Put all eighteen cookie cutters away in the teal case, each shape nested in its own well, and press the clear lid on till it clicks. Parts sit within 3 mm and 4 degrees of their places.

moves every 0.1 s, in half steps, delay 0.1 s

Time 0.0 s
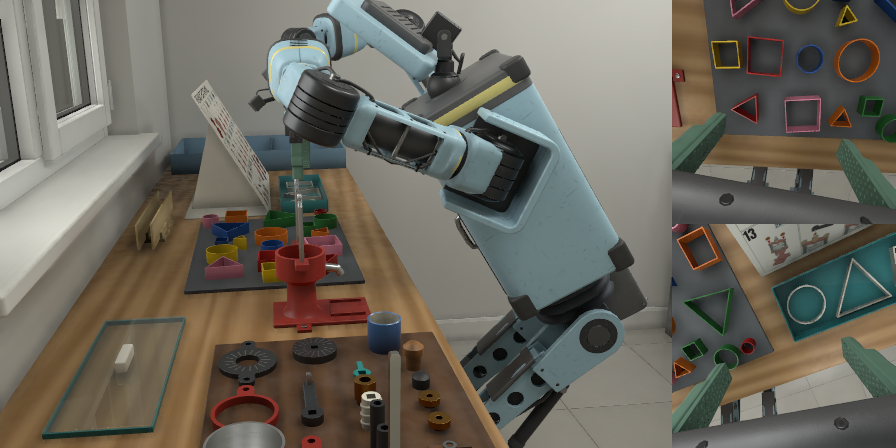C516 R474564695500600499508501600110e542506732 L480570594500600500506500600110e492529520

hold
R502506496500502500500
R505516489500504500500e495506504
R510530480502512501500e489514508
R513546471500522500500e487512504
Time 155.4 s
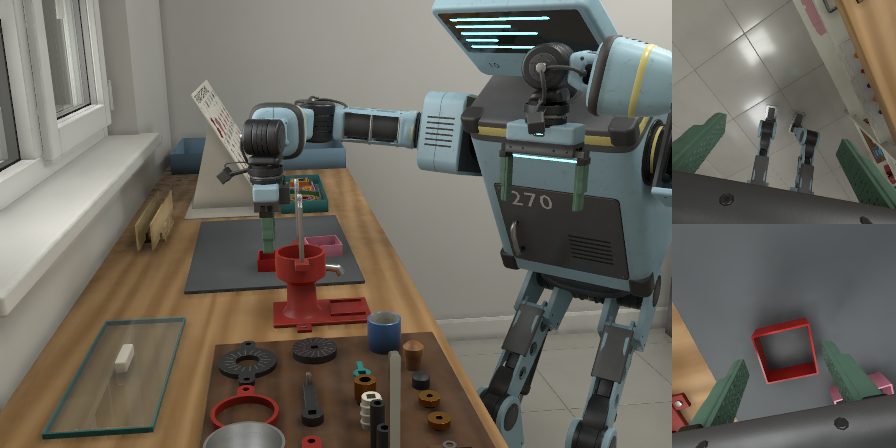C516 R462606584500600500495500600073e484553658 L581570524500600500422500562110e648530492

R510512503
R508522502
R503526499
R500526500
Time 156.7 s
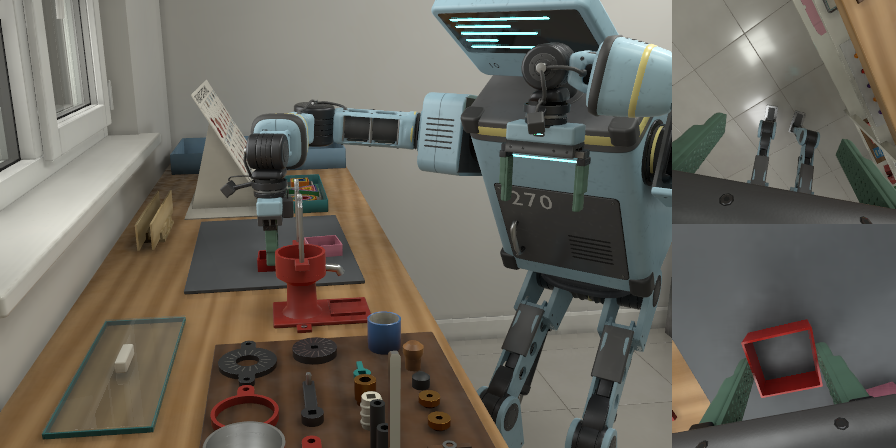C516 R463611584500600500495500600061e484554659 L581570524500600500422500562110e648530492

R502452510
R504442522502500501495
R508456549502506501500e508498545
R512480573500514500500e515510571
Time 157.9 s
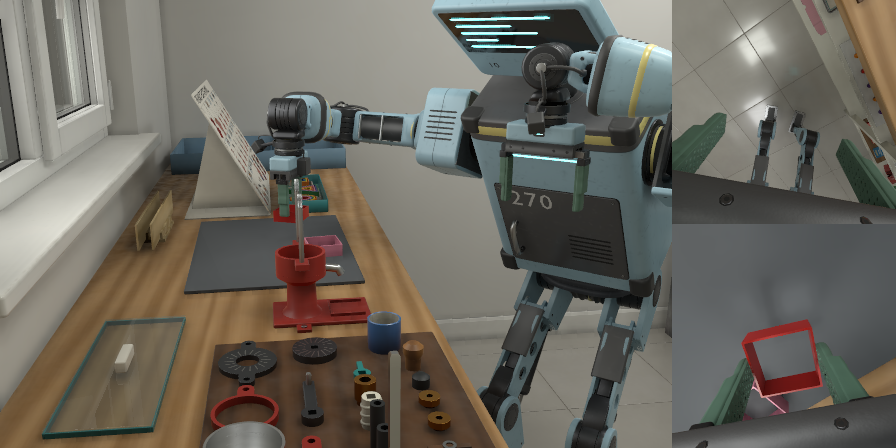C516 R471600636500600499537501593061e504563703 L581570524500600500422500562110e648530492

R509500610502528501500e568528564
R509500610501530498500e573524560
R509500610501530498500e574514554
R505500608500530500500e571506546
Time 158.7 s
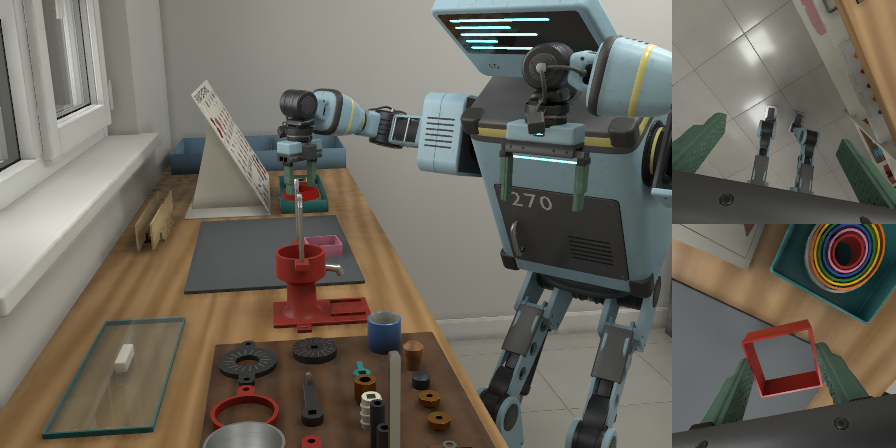C516 R474600684500600500574500567061e535568724 L581570524500600500422500562110e648530492

R498500609500528500500e545500517
R497500611503530499500
R495498610502530501500
R493500609500528500500
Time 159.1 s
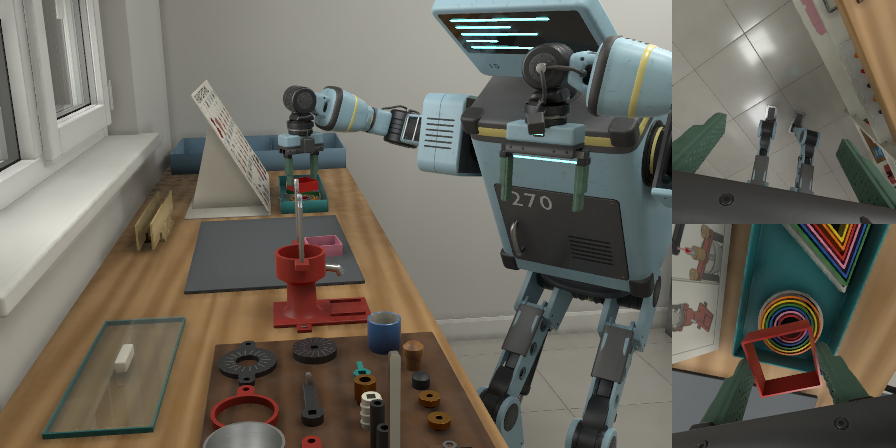C516 R473600711500600500588500547061e544569727 L581570524500600500422500562110e648530492

R492500608500528500500
R491500610502530501500
R489500609502530501500
R489500609502528501500
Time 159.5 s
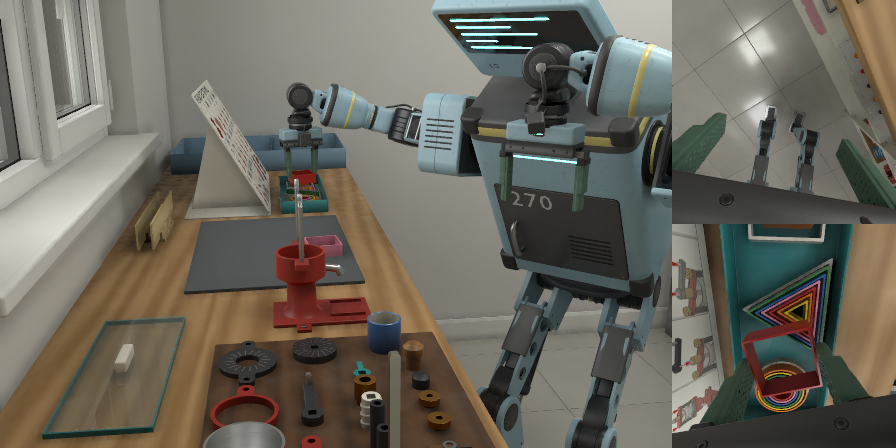C516 R472600733500600499596500529061e545567727 L581570524500600500422500562110e648530492

R486500610502528501500
R485500607502528501500
R486504598502520501500
R488510584502510501500
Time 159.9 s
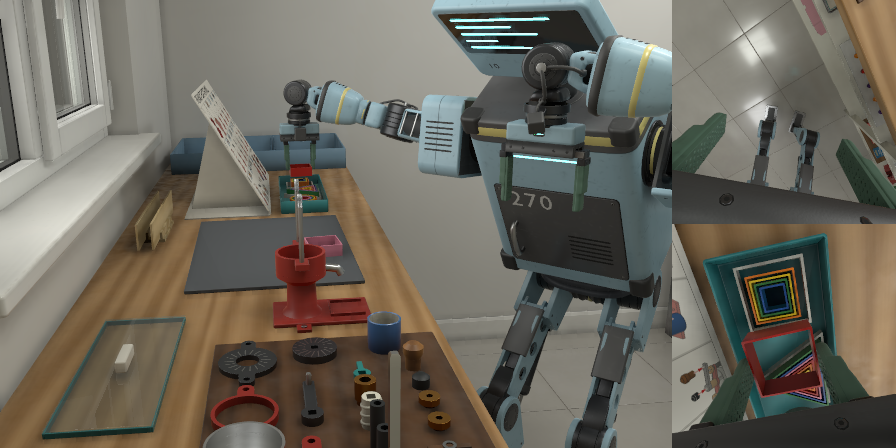C516 R470600756500600499599500510061e538563725 L581570524500600500422500562110e648530492

R490518555
R493522526
R495514509
hold
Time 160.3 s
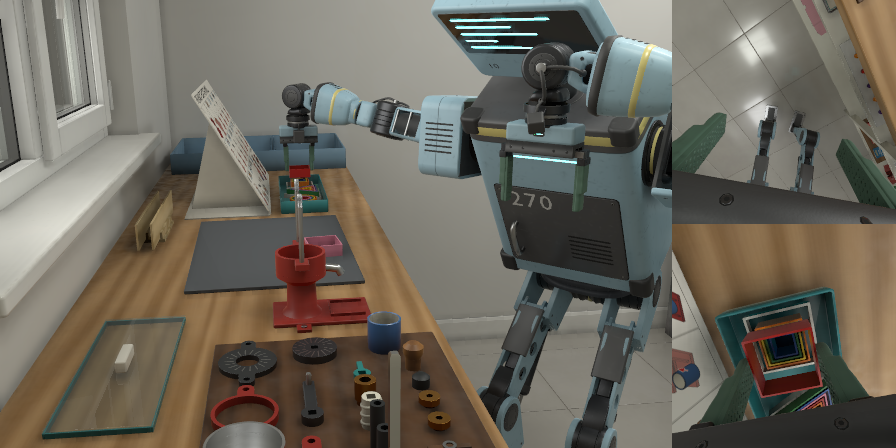C516 R469604764500600500600500509061e533562724 L581570524500600500422500562110e648530492

R498500499
hold
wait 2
R500508500
R501516503
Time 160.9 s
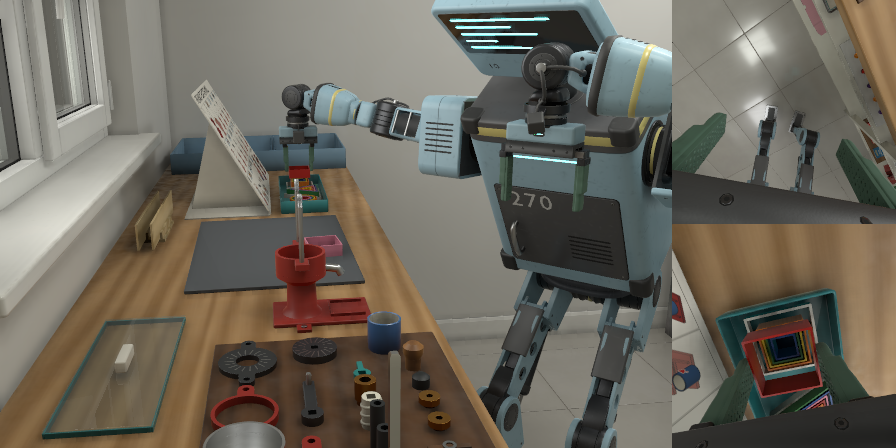C516 R469605764500600500600500509061e533563724 L581570524500600500422500562110e648530492

R501518503
R500518500
R500518500
R500518500
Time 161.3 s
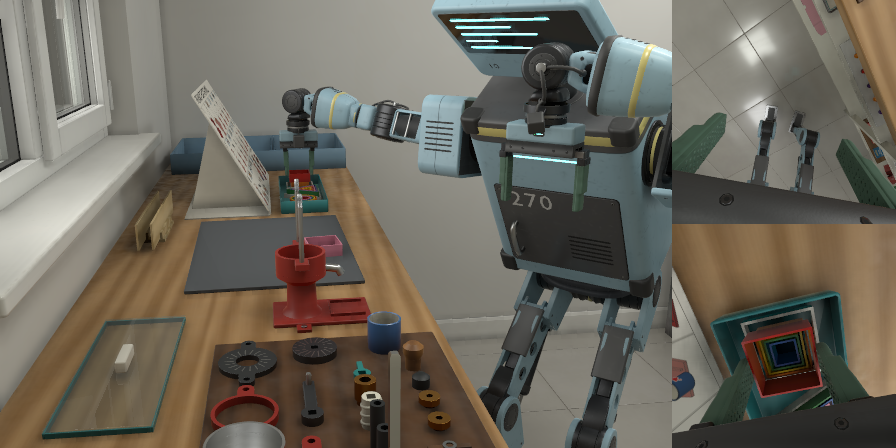C516 R469608764500600500600500509061e534565724 L581570524500600500422500562110e648530492

R500518500
R500518500
R500516500
R500514500
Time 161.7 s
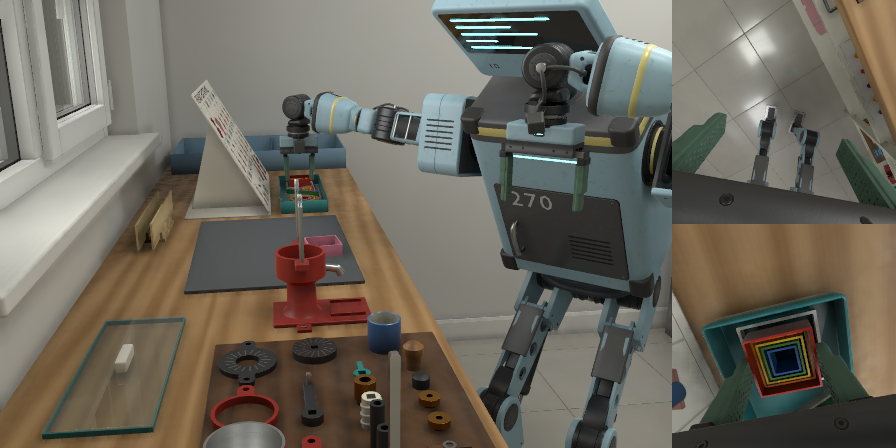C516 R469613764500600500600500509061e534567724 L581570524500600500422500562110e648530492

hold
hold
R500500500500500500510
R500500500500500500508
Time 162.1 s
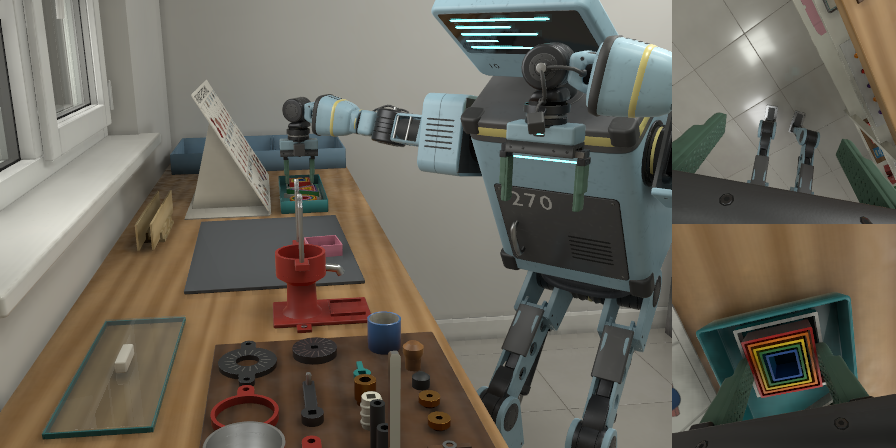C516 R469614764500600500600500509061e534567724 L581570524500600500422500562110e648530492

hold
hold
R500498500
R500488500
R499474497
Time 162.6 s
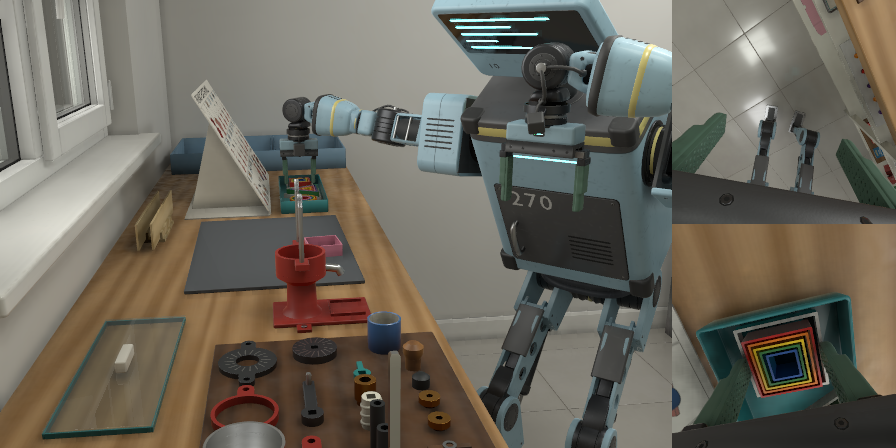C516 R469613764500600500600500509069e534567724 L581570524500600500422500562110e648530492

R499460484
R500456464500496500513
R505472437501486498500
R506488413500476500500
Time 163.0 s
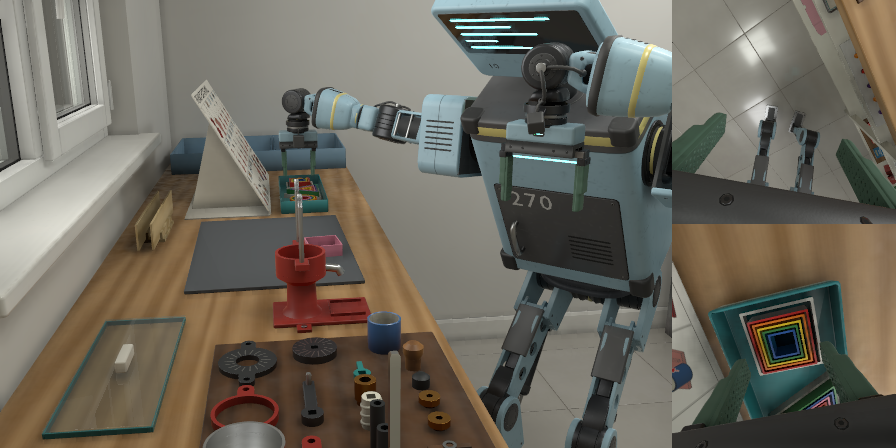C516 R469605759500600501599500511082e538565725 L581570524500600500422500562110e648530492

R507498398498470499500
R508500392498466499500
R509500390498462499500
R512500389498462499500
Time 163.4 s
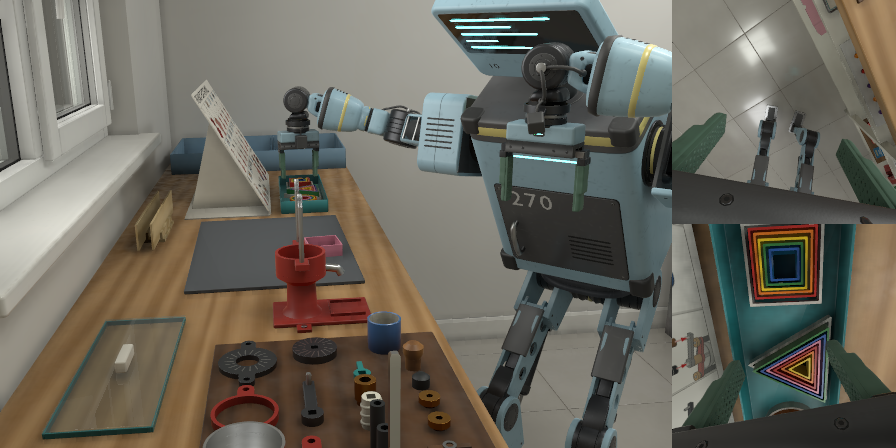C516 R470604737500600501594500534082e544570727 L581570524500600500422500562110e648530492

R513500387498464499500e504510500
R514500390498464499500e500500500
R514500390498462499500e496480503
R514502390498464499500e491478500
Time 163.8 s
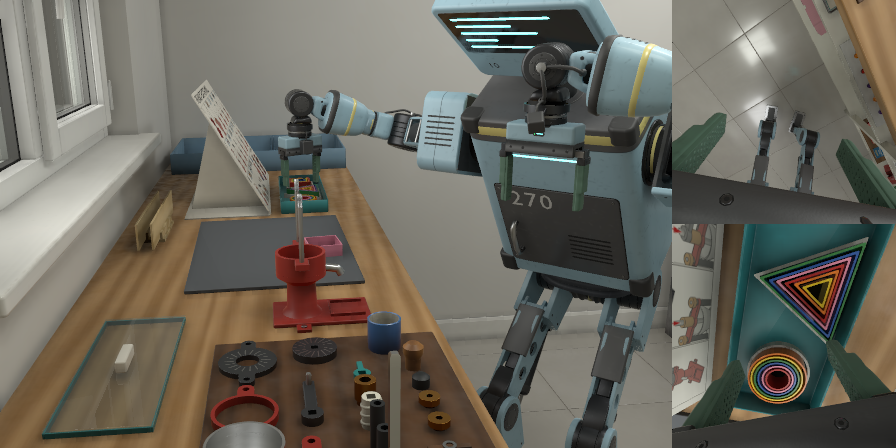C516 R473604713500600500581500559082e545569727 L581570524500600500422500562110e648530492

R515500388498464499500
R516500389498464499500
R516500391498464499500
R516500391498462499500
